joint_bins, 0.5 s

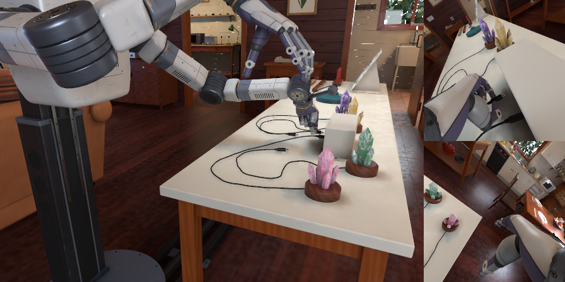R joints 86 19 -64 93 -128 99 -118, 610 -31 318, 0 0 -100, 100 0 0, 96, tips 15 -12 123, 21 106 124, 4 106 125, -13 107 122, -28 104 102. L joints 39 38 -24 68 6 -90 98, 626 525 30, 20 1 -98, 4 -100 0, 1, tips 18 -35 106, 19 -56 108, 6 -45 63, -10 -43 56, -22 -42 51. Torso joints 657. Base. Camera 773 -646 396, -42 85 -33, 90 44 -1

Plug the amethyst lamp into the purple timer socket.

128 128 128 128 128 128 128 255 128 128 128 128 128 128 128 128 128 128 128 128 128 128 128 128 128 128 128 128 128 128 0 128 131 129 127 125 130 128 128 129 128 128 129 128 128 129 128 128 128 128
